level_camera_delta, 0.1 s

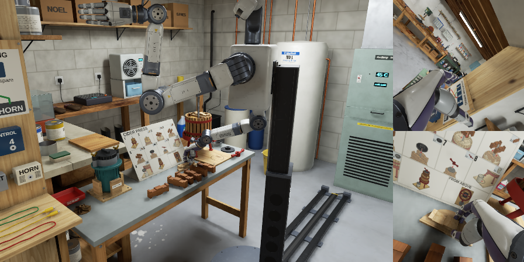R -52 750 1715, -18 97 -17, -68 0 73, 22, tips 15 28 124, 24 66 125, 6 66 125, -10 41 59, -21 40 54. L -367 -100 1114, -95 0 33, 32 -1 95, 96, tips 15 12 123, 21 -106 124, 4 -106 125, -13 -107 122, -28 -104 102. Base. Camera 781, 0 30 95, 100 0 0

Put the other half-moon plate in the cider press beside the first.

R500480500500499500485t502523492i498488496m499489496r500501498l500501498 L500500500 B500500500
